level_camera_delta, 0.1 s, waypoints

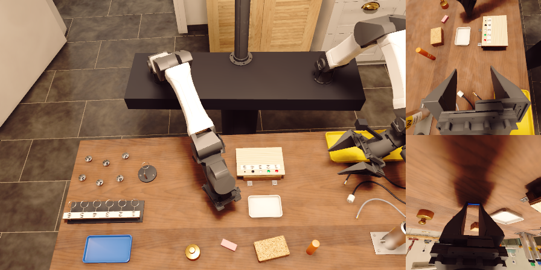R -15 985 402, 21 90 -38, 89 -1 46, 26. L 318 863 462, -70 71 -13, -13 5 99, 75. Camera 1008, -6 83 55, 100 7 0

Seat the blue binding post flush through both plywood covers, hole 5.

R502488494499529499498 L500500500500501500499
